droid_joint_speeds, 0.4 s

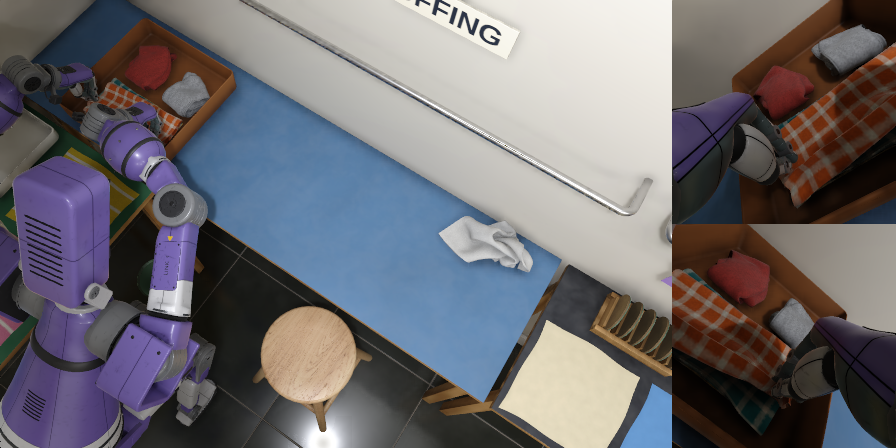R joints 141 -18 -92 62 68 -83 79, 567 225 852, -4 0 -100, 100 3 -4, 0, tips 15 41 126, 22 51 126, 4 50 126, -12 47 122. L joints 125 76 -73 92 84 -68 10, 581 420 853, -3 0 -100, -100 9 3, 0, tips 13 -46 122, 23 -50 125, 3 -50 126, -13 -51 122. Torso joints 217. Base. Camera 156 -570 2126, 31 16 -93, 49 -87 1

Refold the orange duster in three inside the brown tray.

[0.00, 0.00, 0.00, 0.00, 0.00, 0.00, 0.00, 1.00, 0.000, 0.000, 0.000, 0.000, 0.000, 0.000, 0.000, 0.000, 0.000, 0.000, 0.000, 0.000, 0.03, -0.10, 0.00, -0.12, 0.00, -0.15, -0.03, 0.74, -0.004, 0.052, 0.000, 0.001, -0.045, 0.004, -0.005, -0.046, 0.005, 0.000, -0.031, 0.000, 0.000, 0.000, 0.000, 0.000]
